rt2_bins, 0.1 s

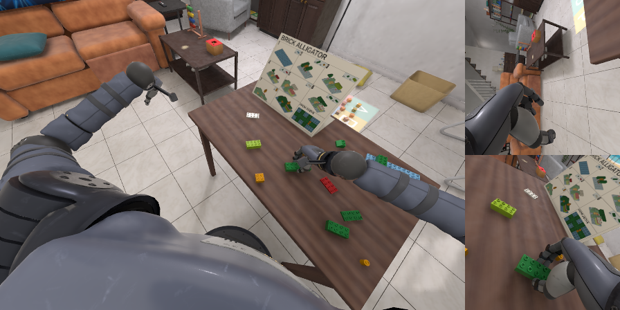R 482 -106 39, -3 8 -100, 93 37 0, 26, tips 15 25 124, 23 65 125, 5 65 125, -10 40 59, -21 39 54. L 513 561 142, -10 56 -82, -98 -18 0, 34, tips 15 -13 124, 15 -80 125, 6 -44 74, -10 -40 66, -21 -39 59. Base. Camera 115 26 573, 50 20 -84, 37 -93 0

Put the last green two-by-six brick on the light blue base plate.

0 130 123 132 128 128 120 227 128 128 128 128 128 128 128 128 128 128 128 128 128 128 128 128 128 128 128 128 128 166 128 128 128 128 128 128 128 128 128 128 128 128 128 128 128 128 128 128
